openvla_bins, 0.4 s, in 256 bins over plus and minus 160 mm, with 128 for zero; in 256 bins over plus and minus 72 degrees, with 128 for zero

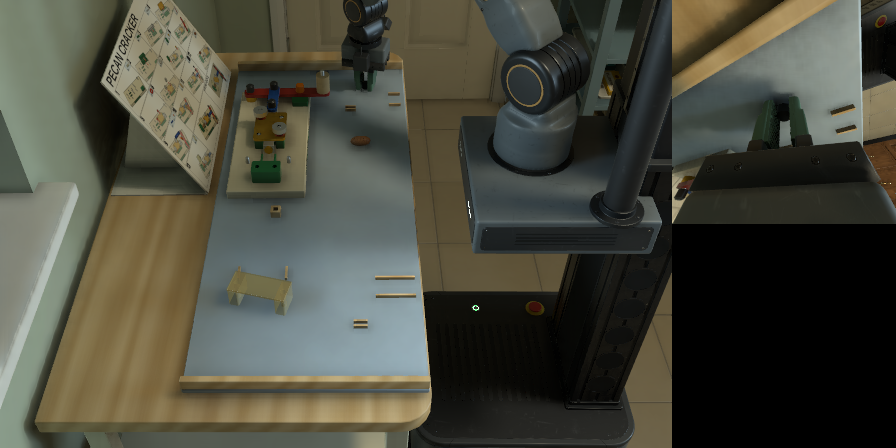R 67 -317 1751, 3 72 70, 96 17 -22, 16. Base. Camera 1025, -2 -72 -70

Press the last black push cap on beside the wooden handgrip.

119 114 107 128 133 133 0 128 128 128
